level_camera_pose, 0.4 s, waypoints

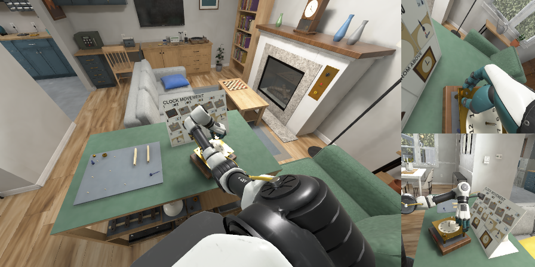R 99 601 548, 0 100 0, 99 0 13, 19, tips 11 28 124, 23 61 126, 7 63 126, -10 43 56, -22 42 51. Base. Head -35 46. Camera 698, 0 72 69, 100 0 0
R525650387500600500599500513019t500500500i500500500m500500500r500500500l500500500 B500500500 E500500

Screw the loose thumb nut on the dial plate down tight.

R525650387500600500599500513033t504494500i500509500m500507500r500497505l501497504
